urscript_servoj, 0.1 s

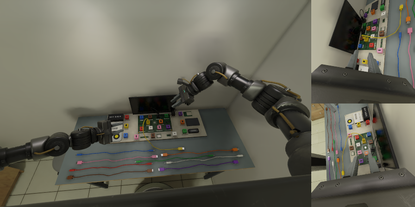R joints 62 34 -67 78 -68 6 36, 574 -152 241, 1 61 -79, 100 -1 0, 29. L joints 43 53 -89 113 -2 -21 1, 473 159 188, 51 -64 -58, -74 1 -67, 29. Torso joints 918. Base. Head -5 52. Camera 125 -6 827, 61 -5 -79, -9 -100 0
servoj([1.0830, 0.5863, -1.1718, 1.3543, -1.1783, 0.1074, 0.6339]) # right
rq_move(188) # right
servoj([0.7484, 0.9269, -1.5554, 1.9774, -0.0329, -0.3621, 0.0117]) # left
rq_move(188) # left
set_torso([0.918])
set_base([0.000, 0.000, 0.0000])
set_head([-0.0865, 0.9059])

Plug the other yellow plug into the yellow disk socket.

servoj([1.1033, 0.6399, -1.1590, 1.3748, -1.2150, 0.1485, 0.6236]) # right
servoj([0.7989, 0.8827, -1.6302, 1.9153, -0.0330, -0.2218, -0.3431]) # left
set_torso([0.916])
